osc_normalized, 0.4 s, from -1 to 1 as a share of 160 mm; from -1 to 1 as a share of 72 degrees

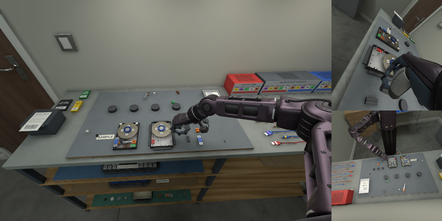R 501 -81 893, 0 0 -100, 33 94 0, 1, tips 15 29 91, 16 47 92, 5 37 53, -8 35 47, -18 35 43. Base. Camera 134 -6 1371, 73 -3 -68, -5 -100 0

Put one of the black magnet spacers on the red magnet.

[0.033, 0.553, -0.009, -0.005, -0.002, 0.046, 1.00, 0.000, 0.000, 0.000, 0.000, 0.000, 0.000, 0.000, 0.000, 0.000, 0.000, 0.000, 0.000, 0.000, 0.000, 0.000, 0.000, 0.000, 0.000]
